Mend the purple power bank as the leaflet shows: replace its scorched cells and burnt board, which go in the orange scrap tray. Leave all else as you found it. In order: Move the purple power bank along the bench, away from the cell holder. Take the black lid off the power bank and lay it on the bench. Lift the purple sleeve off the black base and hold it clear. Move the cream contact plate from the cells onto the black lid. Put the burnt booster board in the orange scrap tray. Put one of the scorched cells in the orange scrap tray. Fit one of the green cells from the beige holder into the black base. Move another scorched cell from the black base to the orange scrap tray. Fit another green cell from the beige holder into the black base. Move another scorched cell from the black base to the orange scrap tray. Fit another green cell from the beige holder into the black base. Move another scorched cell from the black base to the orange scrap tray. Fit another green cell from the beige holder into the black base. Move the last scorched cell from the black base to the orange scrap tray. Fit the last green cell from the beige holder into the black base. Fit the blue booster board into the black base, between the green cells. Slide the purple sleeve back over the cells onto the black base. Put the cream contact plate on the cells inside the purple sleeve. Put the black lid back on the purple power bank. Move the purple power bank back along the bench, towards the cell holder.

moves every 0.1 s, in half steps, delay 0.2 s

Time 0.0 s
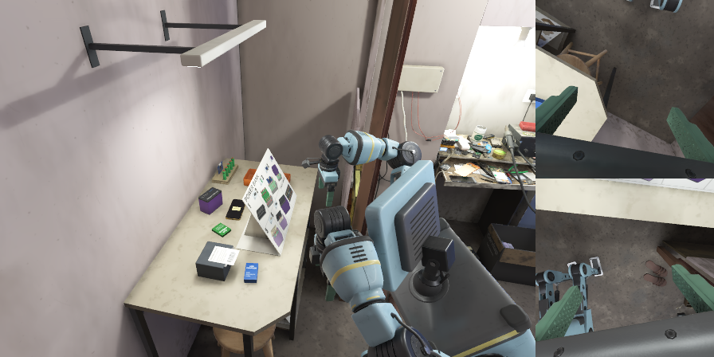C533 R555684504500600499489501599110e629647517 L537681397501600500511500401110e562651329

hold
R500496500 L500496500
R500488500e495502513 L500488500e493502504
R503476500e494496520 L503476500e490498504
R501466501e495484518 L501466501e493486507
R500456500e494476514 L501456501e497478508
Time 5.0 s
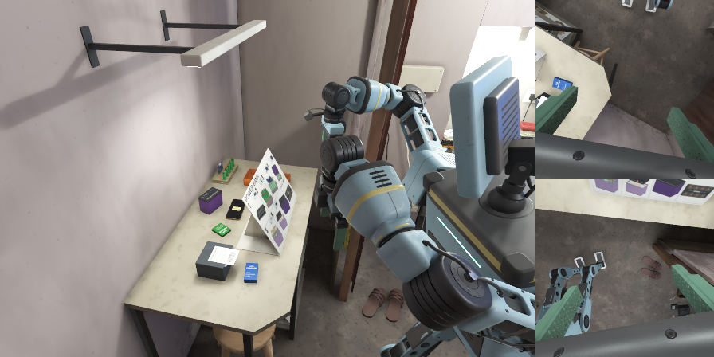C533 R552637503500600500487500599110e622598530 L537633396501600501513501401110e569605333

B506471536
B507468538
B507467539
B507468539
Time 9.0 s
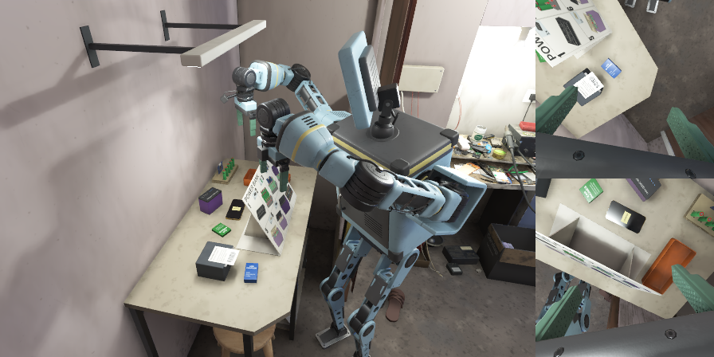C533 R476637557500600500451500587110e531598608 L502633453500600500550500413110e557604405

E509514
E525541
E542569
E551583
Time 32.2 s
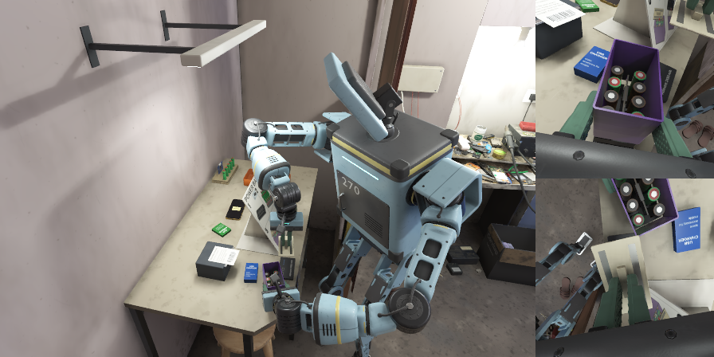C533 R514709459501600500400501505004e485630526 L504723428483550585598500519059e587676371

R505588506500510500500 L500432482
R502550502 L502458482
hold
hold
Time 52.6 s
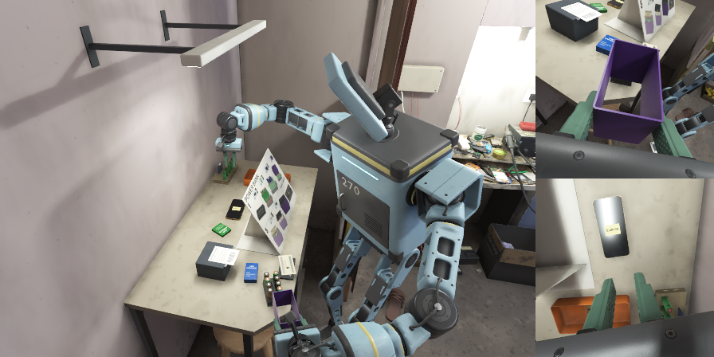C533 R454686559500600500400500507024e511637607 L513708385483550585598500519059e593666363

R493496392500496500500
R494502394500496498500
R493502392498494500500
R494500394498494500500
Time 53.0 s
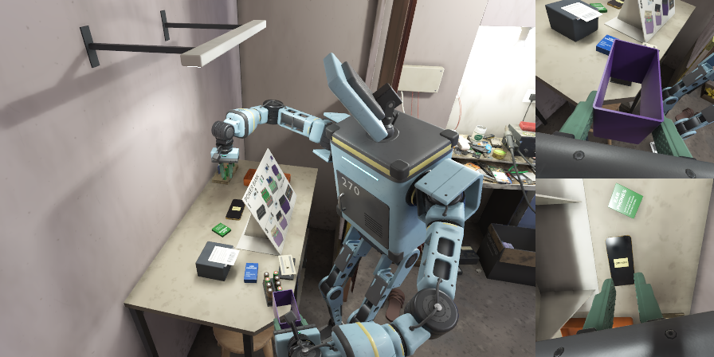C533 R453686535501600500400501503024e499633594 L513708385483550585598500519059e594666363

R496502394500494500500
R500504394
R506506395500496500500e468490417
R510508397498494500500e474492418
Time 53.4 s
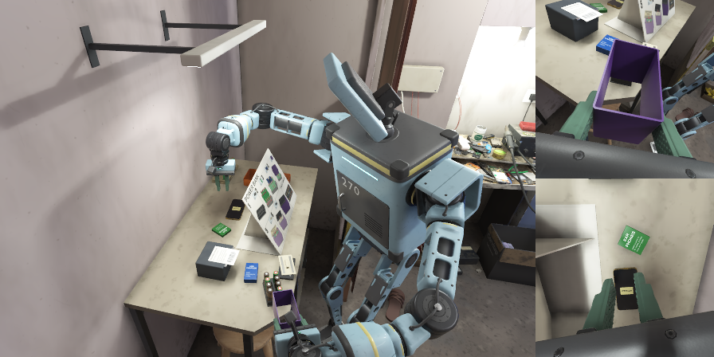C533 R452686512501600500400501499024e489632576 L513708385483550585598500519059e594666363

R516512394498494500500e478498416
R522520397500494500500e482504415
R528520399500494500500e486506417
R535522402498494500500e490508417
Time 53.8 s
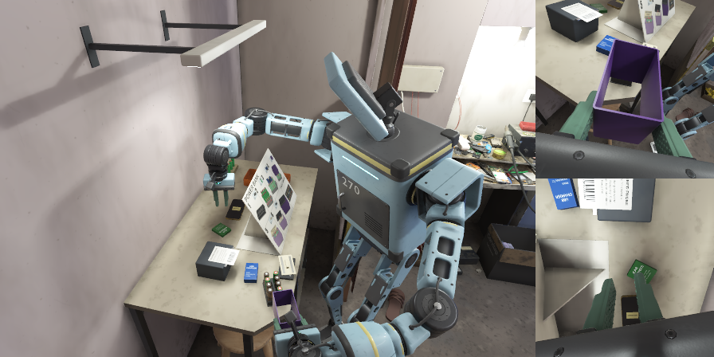C533 R454689488501600500400501495024e484631557 L513708385483550585598500519059e593666363

R541528406500494500500
R545528409498494502500
R552534413498494500500
R556536418500494500500e509514427
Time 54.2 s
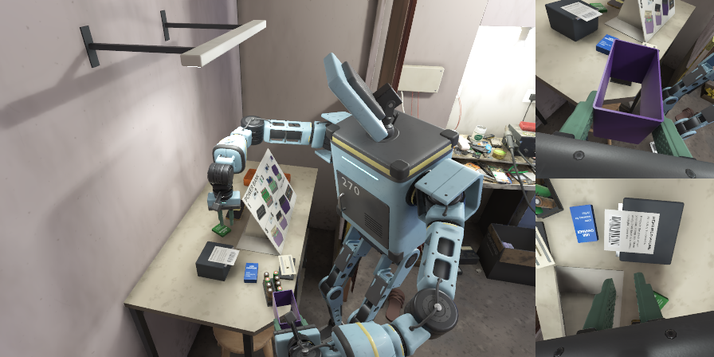C533 R462694467501600501400501490024e483634539 L513708385483550585598500519059e593666363

R561536422500494500500e511514429
R565540423e515520430
R568544431500496500500e518524434
R570540433498494500500e522522436
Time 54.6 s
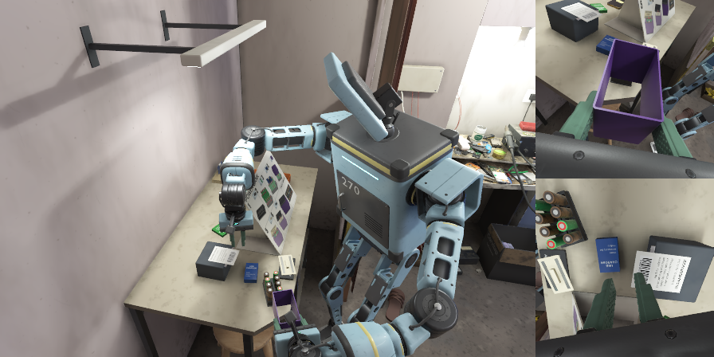C533 R475702449501600500401501486024e485638523 L513708385483550585598500519059e593666363

R574546436500494500500e524526435
R570542437500496500500e528526435
R559536448500496500500e527522447
R542524462
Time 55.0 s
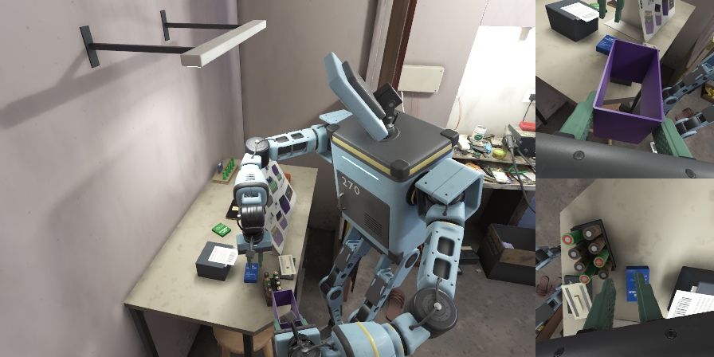C533 R491712434500600501402500482024e491644508 L513708385483550585598500519059e593666363

R522514482498498500500
R508504495
R500500500
hold
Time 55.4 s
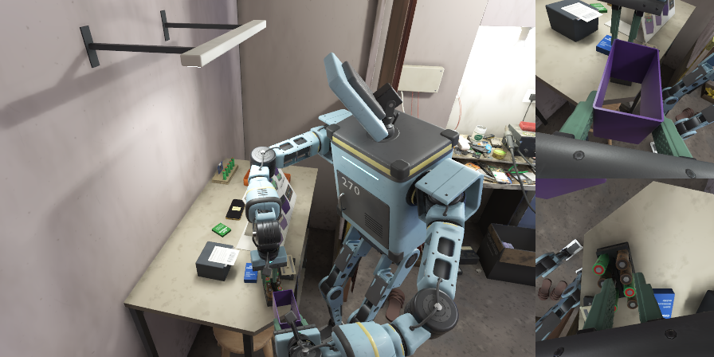C533 R498717427500600500402500481024e494646502 L513708385483550585598500519059e593666363

R500502498
R501516492
R503530486
R503536488
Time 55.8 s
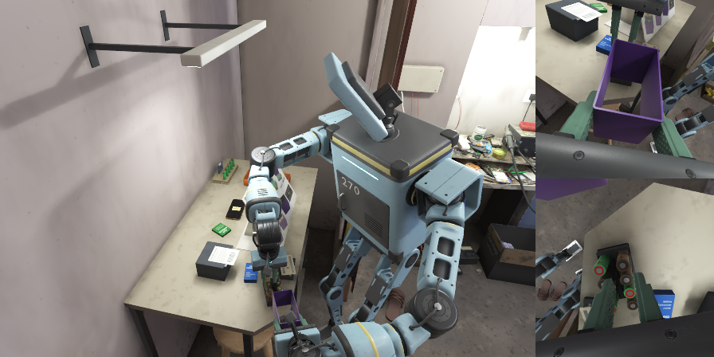C533 R498717426500600500402500481024e494647502 L513708385483550585598500519059e593666363

R503532492500500500500
R502532498
R500528498
R500518500
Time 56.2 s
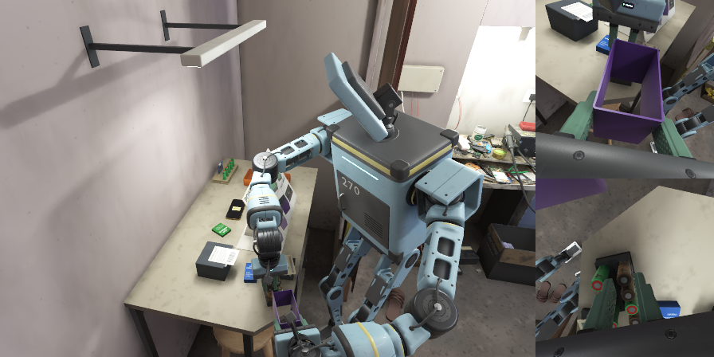C533 R499725424500600500402500480024e496651499 L513708385483550585598500519059e593666363

hold
hold
R500498500500500500485
hold
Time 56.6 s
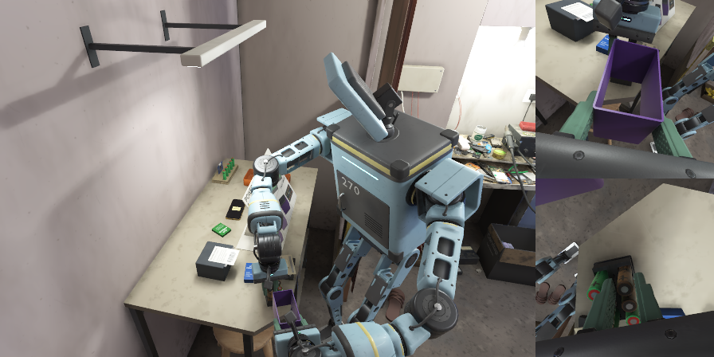C533 R499728424500600500402500480024e497653499 L513708385483550585598500519059e593666363

R500500500
hold
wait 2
R500490500
R500478500
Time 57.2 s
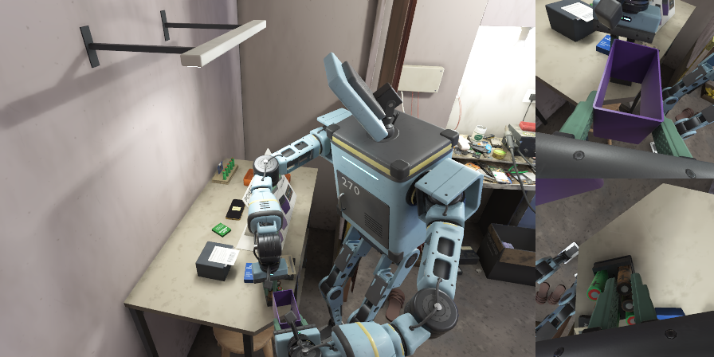C533 R499728424500600500402500480017e497653499 L513708385483550585598500519059e593666363

R500456500e494470503
R500438500e492458505
R498414500
R493406509500502500500
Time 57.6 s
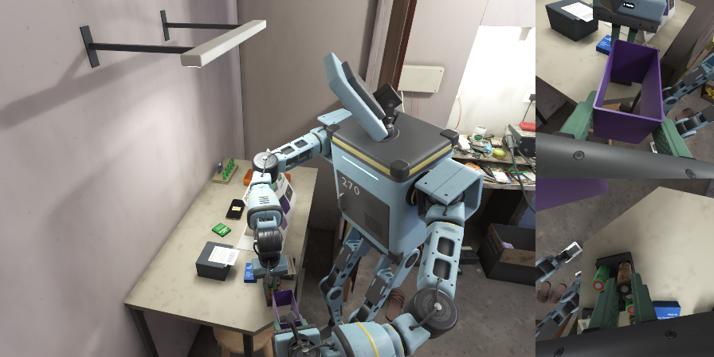C533 R499719424500600500402500480017e496647500 L512708385483550585598500519059e593666363

R465422532500512500500
R439450556502522500500
R424470570502526498500e467476570
R423478574500528498500e471480573
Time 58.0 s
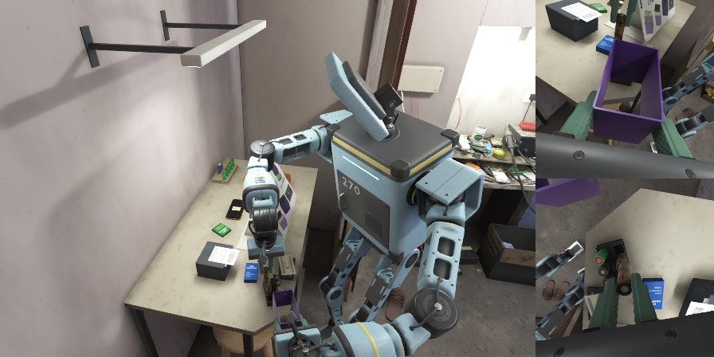C533 R492702431500600500401500489017e491638508 L513708385483550585598500519059e593666363

R425480576500528500500e475486575
R425478580500528502500e479488574
R430486585502530500500e481492576
R434484587500530500500e486490578
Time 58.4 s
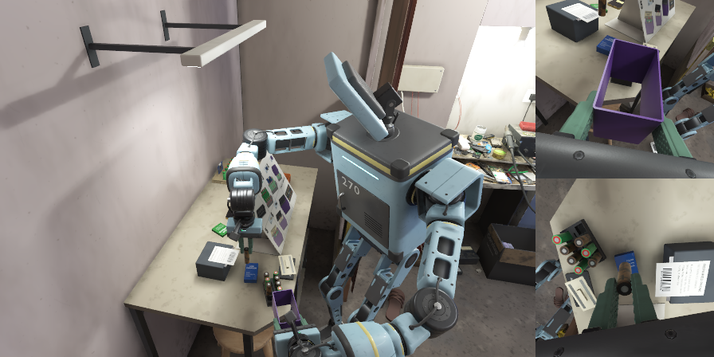C533 R475698448500600500401500510017e485635524 L513708385483550585598500519059e593666363

R442484588500530500500e490490577
R445484594500530500500e494490581
R453488599502530500500
R458488601502532500500
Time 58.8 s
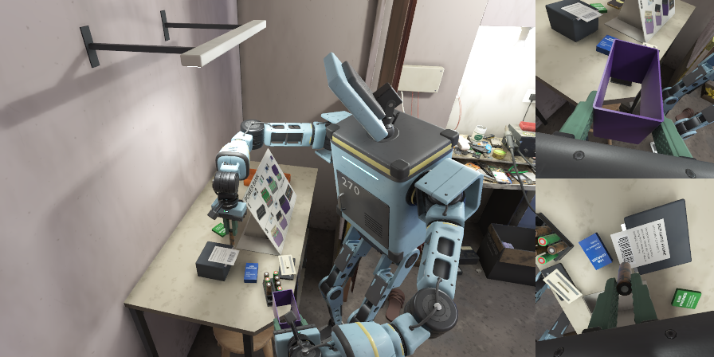C533 R462694467500600499406500533017e482633542 L513708385483550585598500519059e593666363

R464490600500532500500
R470492605500530500500e515496589
R478492605500530500500e521494586
R484494606500530498500e525498586
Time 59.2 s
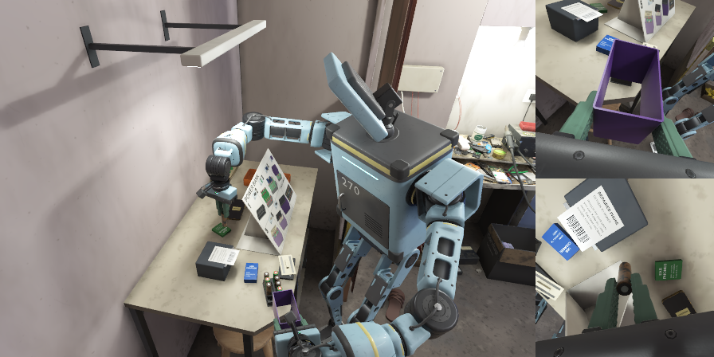C533 R454692490500600499416500555017e484632562 L512708385483550585598500519059e593666363

R491496609502530498500e531502585
R497496609502528500500e536506585
R501496608500528500500e542506584
R505502610500528500500e546510580
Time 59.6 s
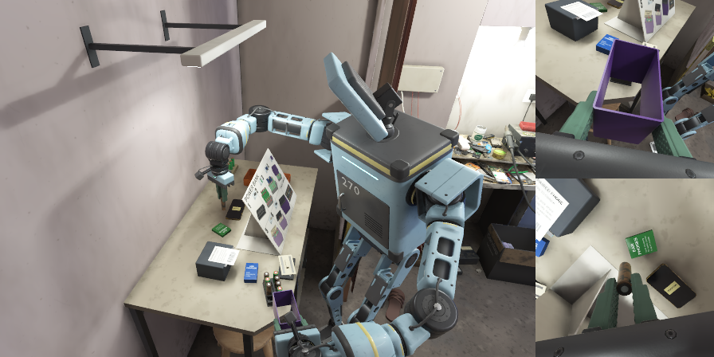C533 R452691514500600499431500572017e491633581 L512708385483550585598500519059e593666363

R507500610502528500500e552512579
R507498608500528500500e551510567
R507502608500528500500
R507498610500528500500
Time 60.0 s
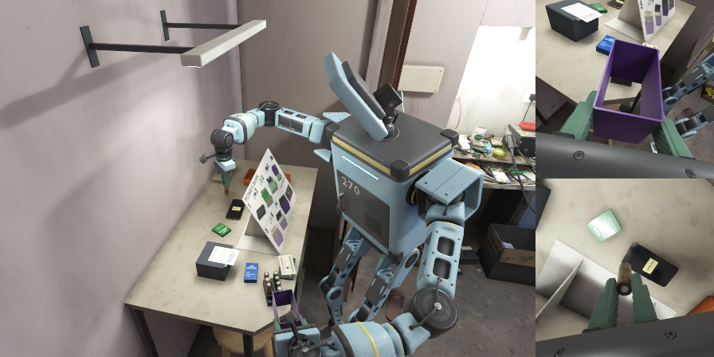C533 R453691538500600499448501585017e502635598 L513708385483550585598500519059e593666363

R507500610502528500500
R507500608502528500500
R507500608500528500500
R509500610500528500500
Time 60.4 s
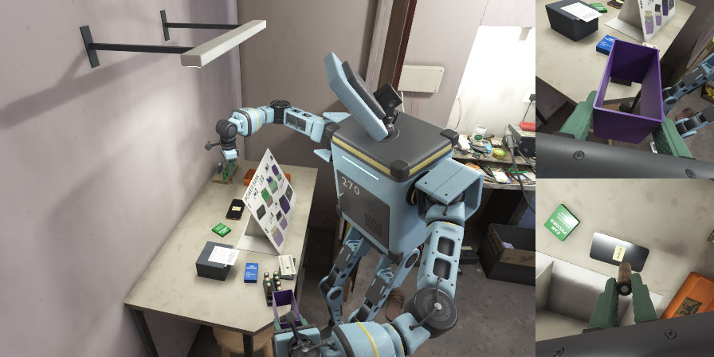C533 R455691563500600499468500595017e516638611 L513708385483550585598500519059e593666363

R513504609502528500500
R519512607502530500500
R526522602500532500500e559518530
R536530597500534500500e565522528
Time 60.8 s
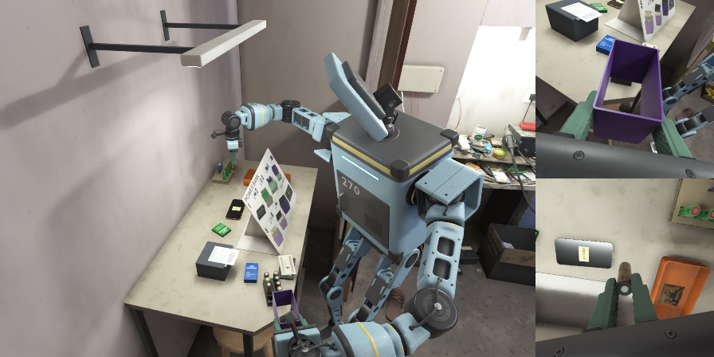C533 R458692587500600500489500599017e528640619 L513708385483550585598500519059e593666363

R546542584500534500500e565522524
R555550569500532500500
R553550549500526500500
R541540528500518500500
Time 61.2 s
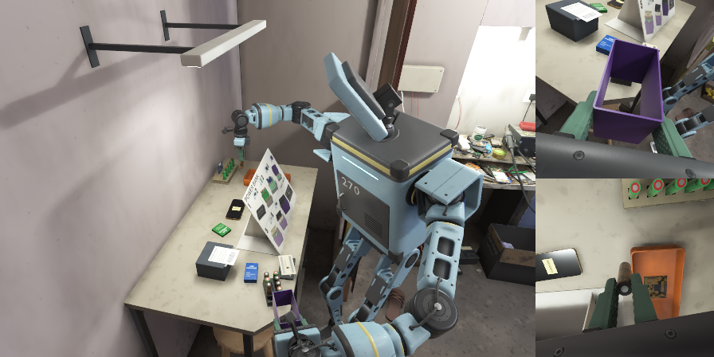C533 R468701605500600499515501599017e543645624 L513708385483550585598500519059e593666363

R523524514500510500500
hold
hold
hold
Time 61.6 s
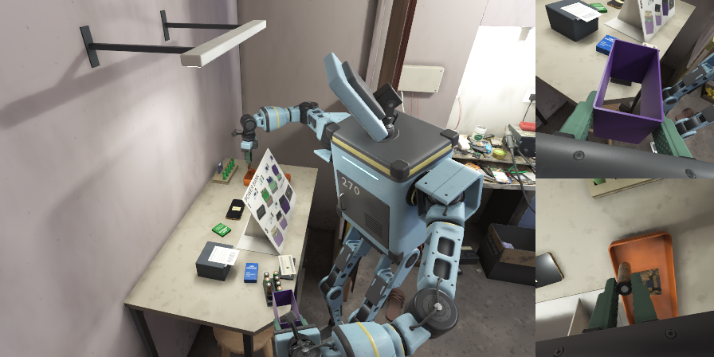C533 R474707610499600499524501597017e550646626 L513708385483550585598500519059e593666363

R496516496
R493536493
R493562493
R496580496e477508494
R500574498500500500500
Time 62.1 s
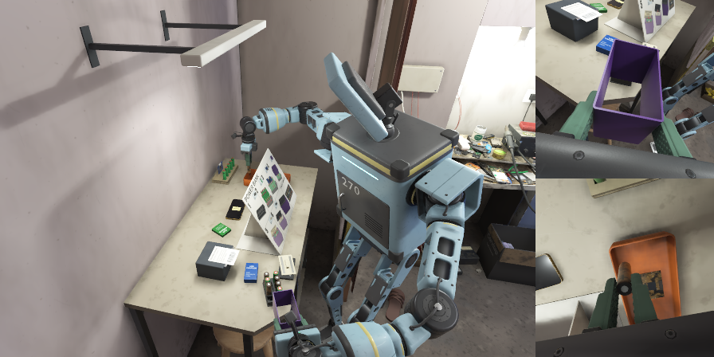C533 R473713608500600499523501597017e547645625 L513708385483550585598500519059e593666363

R500552500500500500510
R502526500500500500509
hold
hold
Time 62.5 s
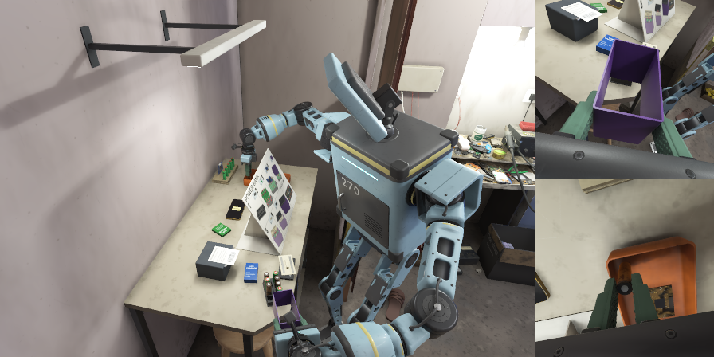C533 R472727608500600500523500597027e543646624 L512708385483550585598500519059e594666363

hold
hold
R498478500
R494454503
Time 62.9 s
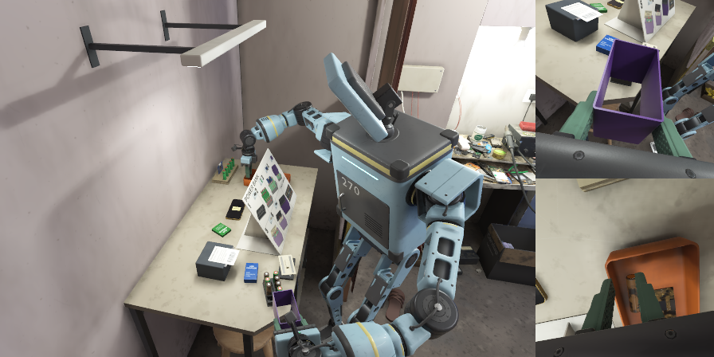C533 R472727608500600500523500597026e544646624 L513708385483550585598500519059e594666363

R472452505500504500500
R443462510500506500500
R419478514500508498500
R409494517500510498500
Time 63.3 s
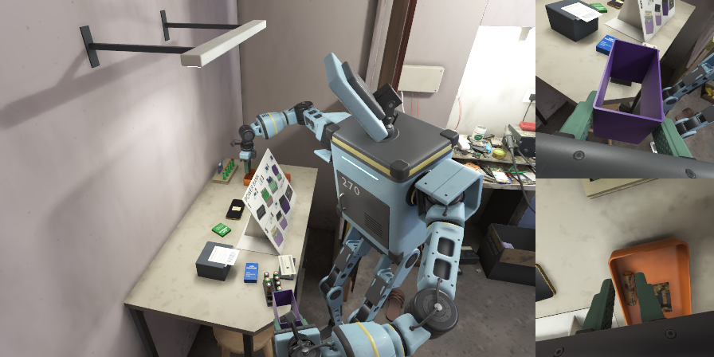C533 R468718609500600500525500597026e540645623 L513708385483550585598500519059e594666363

R407500517500510500500
R411500517502510502500
R427502513502508502500
R447502509500506500500
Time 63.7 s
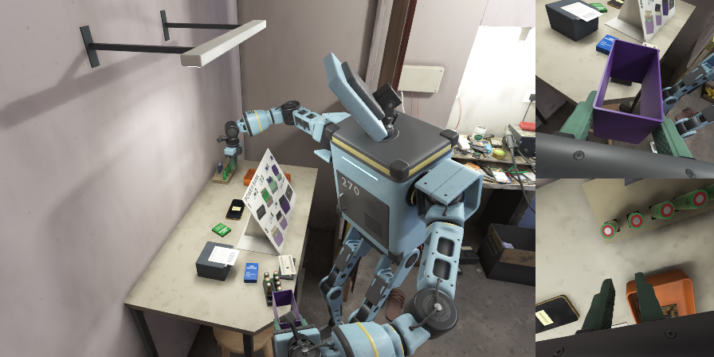C533 R448716613501600499532501595026e521642614 L512708385483550585598500519059e594666363

R473502507
R492500503
hold
hold
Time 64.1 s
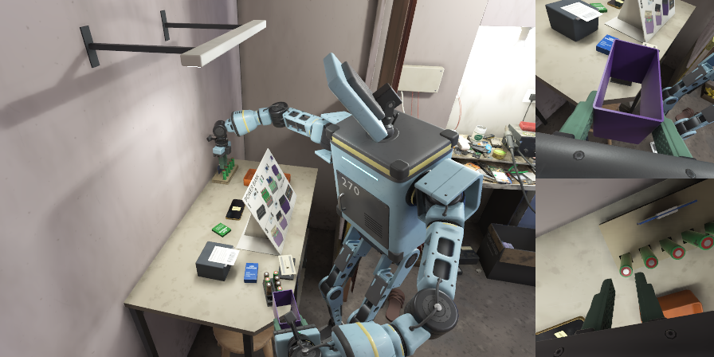C533 R439717614501600499536501593026e513641609 L512708385483550585598500519059e593666363

R500514502502498502500
R500528502
R500532502
R500528502
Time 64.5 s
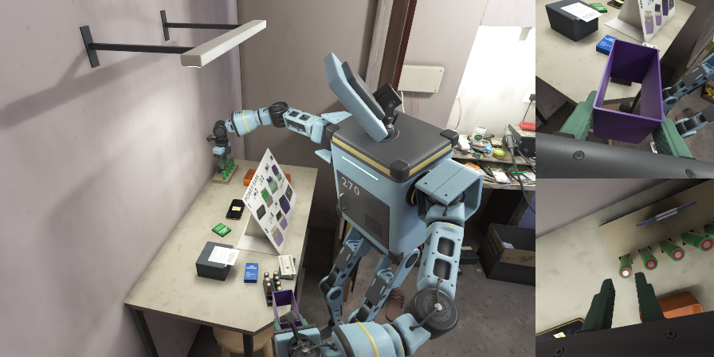C533 R439719615500600500535500594026e513642608 L513708385483550585598500519059e594666363

R500528500
R500526500e489502491
R500514500e491496493
hold
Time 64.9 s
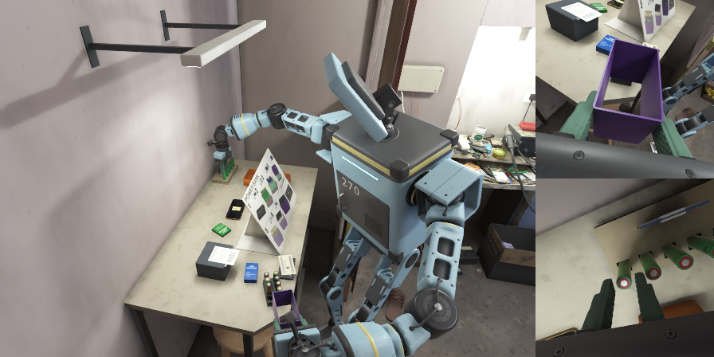C533 R439725615500600500535500594026e510643607 L513708385483550585598500519059e593666363

hold
R500500502500500500483
hold
R500500500
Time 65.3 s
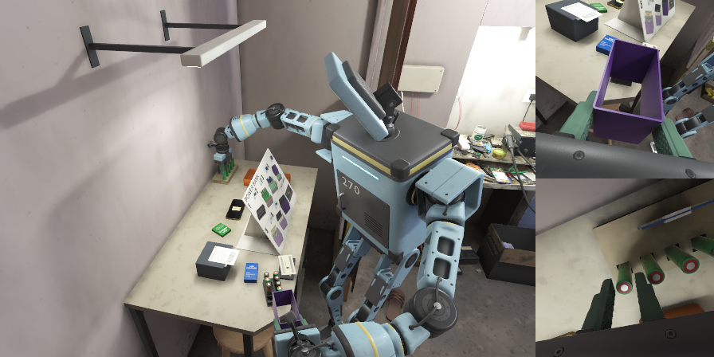C533 R439726615500600500535500594026e510642606 L513708385483550585598500519059e593666363

hold
hold
hold
R500490500
R500478500
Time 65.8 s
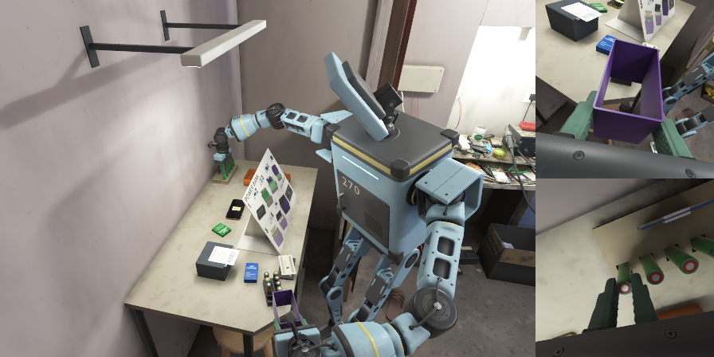C533 R439726615500600500535500594017e510642606 L513708385483550585598500519059e593666363

R500458500
R500440500
R500418498
R501402492500496500500
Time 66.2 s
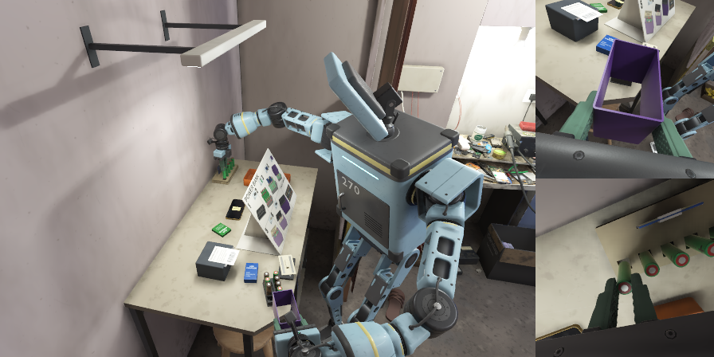C533 R439717615499600500535500594017e513641609 L513708385483550585598500519059e593666363

R511410469500488500500
R518426440500480498500
R524442417502472498500
R525454405500468500500
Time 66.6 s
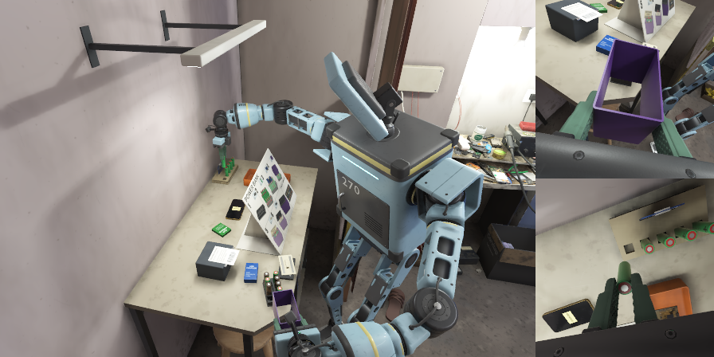C533 R441698608499600500527500596017e518639613 L513708385483550585598500519059e593666363

R524464399500468500500
R522470397500468498500
R520476396498468498500
R516480394498468498500
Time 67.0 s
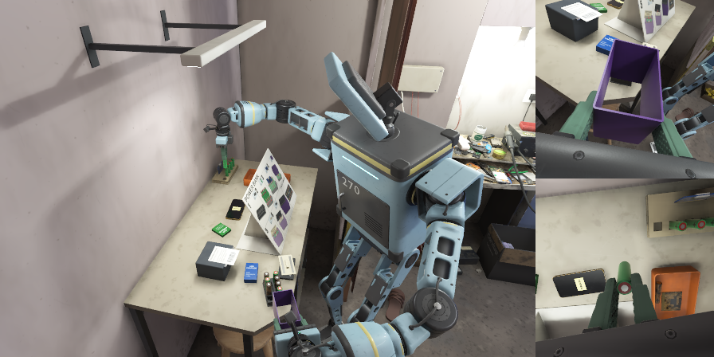C533 R446690587499600501503499600017e519638613 L513708385483550585598500519059e593666363

R515486392500468498500
R513492392500468500500e461480472
R512496392498468500500
R508496393498468500500
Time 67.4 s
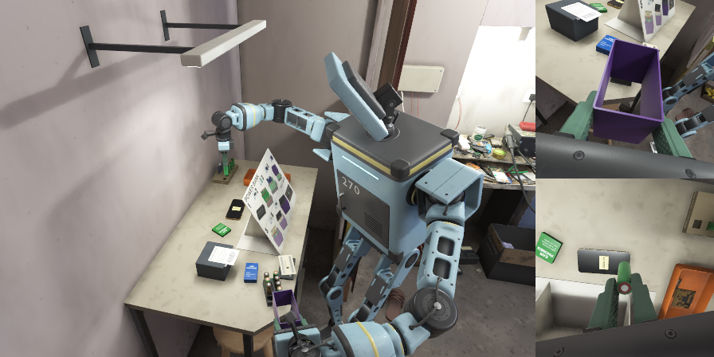C533 R449687566500600501482499598017e514637610 L513708385483550585598500519059e593666363

R510500393500468498500
R508500393500470500500
R508500395498470500500e456478444
R510500393498468500500e456476436
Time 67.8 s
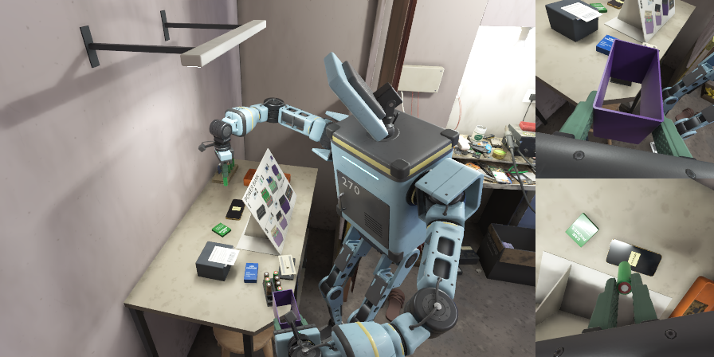C533 R450686540500600501456499590017e502631597 L512708385483550585598500519059e593666363

R510500395500470500500e457478430
R512504394500470500500
R516504394498468500500
R518506396498468500500
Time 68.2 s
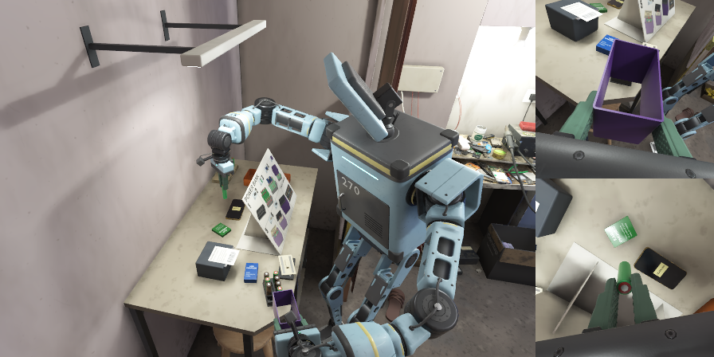C533 R453686516500600500436500577017e492627582 L513708385483550585598500519059e593666363

R522510395500468500500
R526512397500468500500e476492418
R530514399500468500500
R532514400498468500500
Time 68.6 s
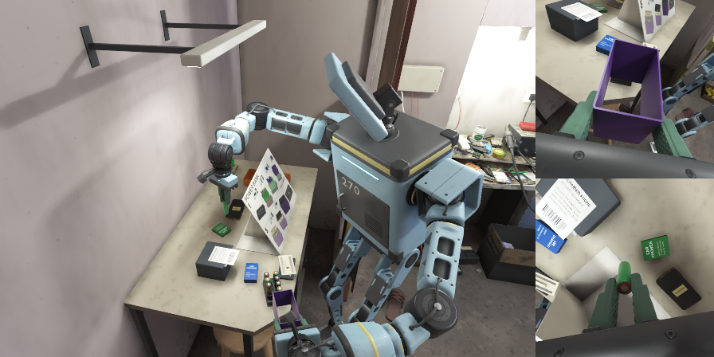C533 R457688493500600500419500559017e486626564 L513708385483550585598500519059e593666363

R535520402498468500500
R539522404498466500500e494506414
R543524405500468500500e498508414
R545524405500468502500e502514413
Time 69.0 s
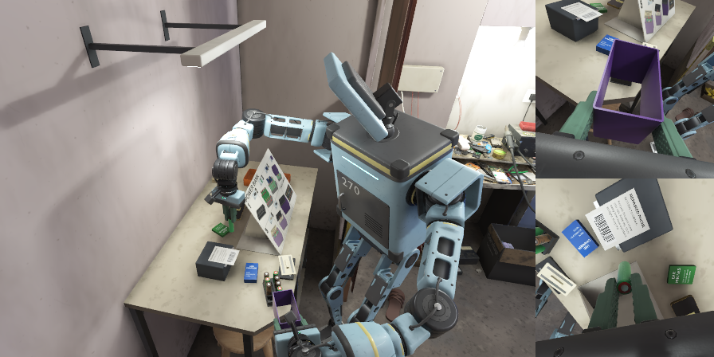C533 R465693471500600500407500537017e483627545 L512708385483550585598500519059e593666363

R549528409500468500500e508516415
R552526413498468500500e512516418
R554532416498468500500e516520420
R556536418498468500500e520524420
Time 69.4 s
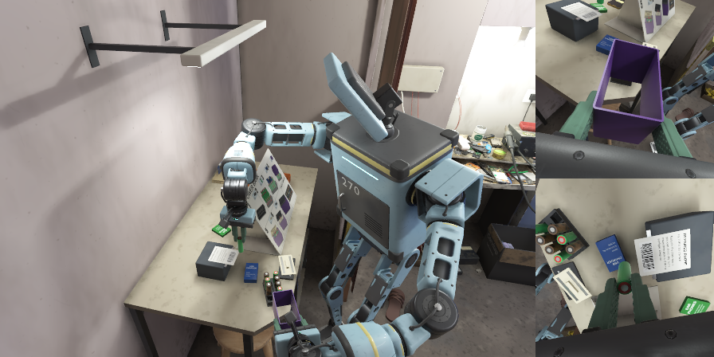C533 R476698450500600500401500513017e485630526 L512708385483550585598500519059e593666363

R558532418498470502500e526522419
R558536420500470500500e532526420
R550530435500476500500e530524433
R535520452498482500500e524516453
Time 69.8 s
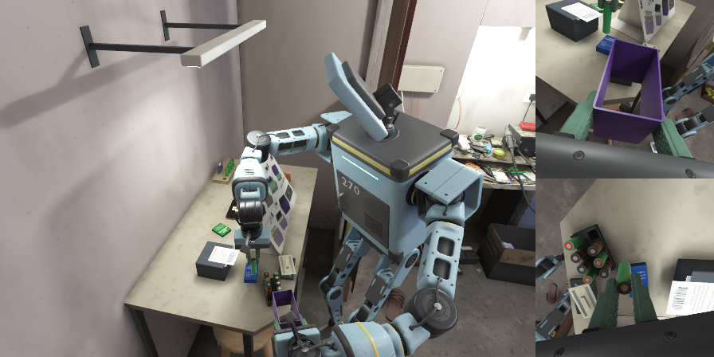C533 R488706432500600500401500489017e491636508 L513708385483550585598500519059e593666363

R520512474498490500500
hold
R500500502500500500500
hold
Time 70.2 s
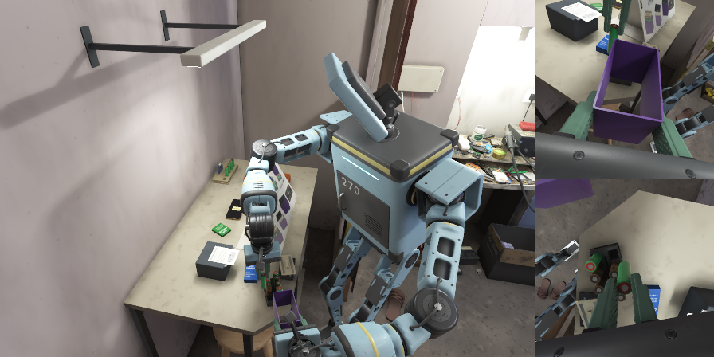C533 R493709426500600500402500480017e494638501 L513708385483550585598500519059e593666363

R500502498
R507514491502500496500
R515528484505500493500
R515542488507500489500
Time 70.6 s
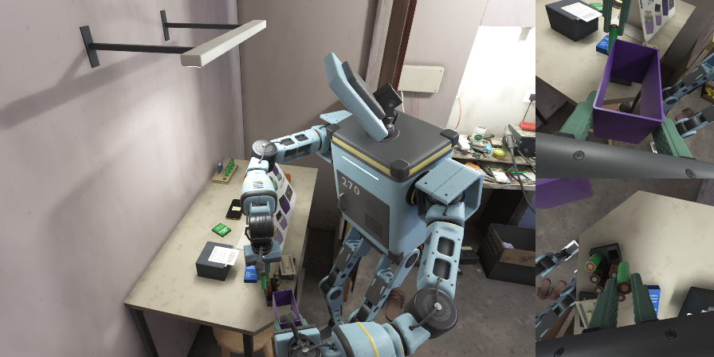C533 R494711425501600500402501480017e495639500 L513708385483550585598500519059e593666363

R514548497509500487500
R510544501507500487500
R506532501505500491500
R502520502504500496500
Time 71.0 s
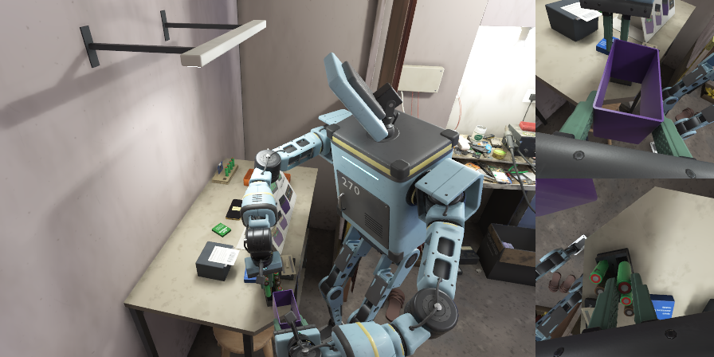C533 R497720424510599506403511481017e499647495 L513708385483550585598500519059e593666363

R502512500
R498508498
R498506496
R496504498
